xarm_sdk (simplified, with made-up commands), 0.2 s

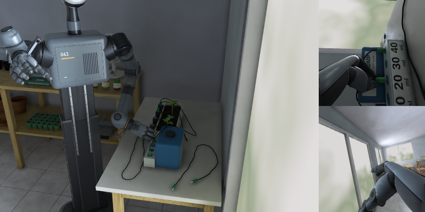R 504 -207 637, 72 51 -47, 69 -58 44, 96, tips 17 -13 122, 29 106 123, 6 107 125, -18 107 121. L 226 334 102, 8 81 -59, -95 -12 -29, 0, tips 16 -36 124, 24 -55 126, 6 -44 75, -13 -40 67. Base. Camera 1576 -243 997, -82 37 -43, 41 91 1
right.set_servo_cartesian([504.3, -206.7, 636.5, 137.3, -49.9, 85.3])
right.set_gripper_position(850)
right.move_thumb(16.8, -12.7, 121.9)
right.move_index(29.1, 106.0, 123.5)
right.move_middle(5.6, 107.0, 124.6)
right.move_ring(-18.0, 106.8, 121.1)
left.set_servo_cartesian([225.6, 333.8, 101.8, -153.6, 49.2, -62.3])
left.set_gripper_position(0)
left.move_thumb(16.4, -36.0, 124.0)
left.move_index(24.2, -55.4, 126.1)
left.move_middle(5.6, -43.9, 74.6)
left.move_ring(-13.1, -39.9, 66.8)
base.move(0.0, 0.0, 0.0)

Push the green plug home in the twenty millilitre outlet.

right.set_servo_cartesian([504.3, -206.8, 636.5, 137.3, -49.9, 85.3])
left.set_servo_cartesian([225.7, 333.8, 100.8, -153.5, 49.3, -62.2])
left.move_thumb(17.4, -42.0, 122.0)
left.move_index(23.2, -46.4, 123.0)
left.move_middle(5.6, -43.6, 74.6)
left.move_ring(-13.6, -39.9, 66.9)
